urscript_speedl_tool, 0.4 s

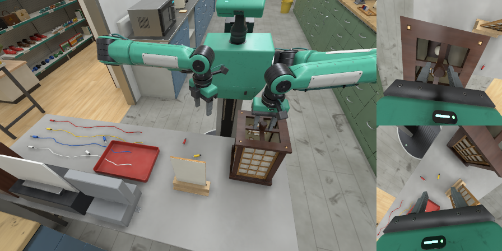R 23 486 545, 0 100 0, 61 0 -80, 60. L 247 523 461, 0 100 -1, -98 0 21, 44. Base. Camera 819, -6 73 68, 100 8 0

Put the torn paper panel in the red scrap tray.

speedl(in_tool([0.000, 0.000, 0.000, 0.00, 0.00, 0.00]), a=5) # right
rq_move(116) # right
speedl(in_tool([0.001, 0.000, -0.001, 0.00, 0.00, 0.00]), a=5) # left
rq_move(255) # left
set_base([0.000, 0.000, 0.000])
